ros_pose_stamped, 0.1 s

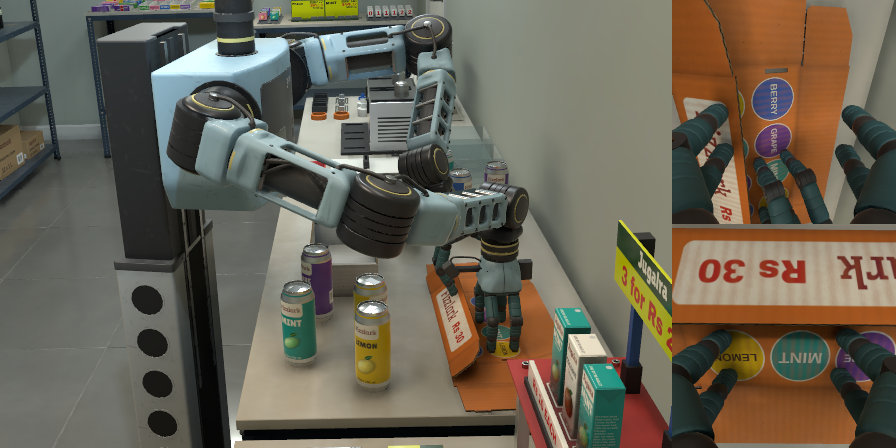R 481 -58 16, 0 0 -100, -21 98 0, 81, tips 18 -49 131, 19 48 131, -19 48 131, -19 -49 131. L 444 58 67, 43 9 -90, 88 19 44, 88, tips 19 53 131, 19 -52 132, -19 -52 132, -19 53 131. Base. Camera 468 -1331 699, -18 91 -36, 98 18 -3
right_pose: {position: {x: 0.4813, y: -0.0579, z: 0.0163}, orientation: {x: -0.107, y: 0.994, z: 0.000, w: 0.002}}
right_gripper: {position: 0.0807}
right_thumb: {thumb_x: 0.0183, thumb_y: -0.0485, thumb_z: 0.1311}
right_index: {index_x: 0.0186, index_y: 0.0484, index_z: 0.1309}
right_middle: {middle_x: -0.0186, middle_y: 0.0484, middle_z: 0.1310}
right_ring: {ring_x: -0.0186, ring_y: -0.0489, ring_z: 0.1311}
left_pose: {position: {x: 0.4442, y: 0.0579, z: 0.0673}, orientation: {x: 0.612, y: 0.758, z: 0.174, w: 0.141}}
left_gripper: {position: 0.0883}
left_thumb: {thumb_x: 0.0185, thumb_y: 0.0529, thumb_z: 0.1312}
left_index: {index_x: 0.0186, index_y: -0.0515, index_z: 0.1318}
left_middle: {middle_x: -0.0186, middle_y: -0.0521, middle_z: 0.1315}
left_ring: {ring_x: -0.0186, ring_y: 0.0534, ring_z: 0.1313}
base: {forward: 0.0000, left: 0.0000, turn_left: 0.000}

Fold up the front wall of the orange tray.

right_pose: {position: {x: 0.4808, y: -0.0590, z: 0.0055}, orientation: {x: -0.109, y: 0.994, z: -0.001, w: 0.000}}
right_gripper: {position: 0.0654}
right_thumb: {thumb_x: 0.0184, thumb_y: -0.0462, thumb_z: 0.1317}
right_index: {index_x: 0.0186, index_y: 0.0461, index_z: 0.1318}
right_middle: {middle_x: -0.0186, middle_y: 0.0478, middle_z: 0.1307}
right_ring: {ring_x: -0.0186, ring_y: -0.0479, ring_z: 0.1309}
left_pose: {position: {x: 0.4451, y: 0.0588, z: 0.0995}, orientation: {x: 0.620, y: 0.755, z: 0.166, w: 0.137}}
left_gripper: {position: 0.0825}
left_thumb: {thumb_x: 0.0185, thumb_y: 0.0527, thumb_z: 0.1313}
left_index: {index_x: 0.0186, index_y: -0.0447, index_z: 0.1328}
left_middle: {middle_x: -0.0186, middle_y: -0.0432, middle_z: 0.1331}
left_ring: {ring_x: -0.0186, ring_y: 0.0533, ring_z: 0.1314}
base: {forward: -0.0002, left: 0.0001, turn_left: 0.000}
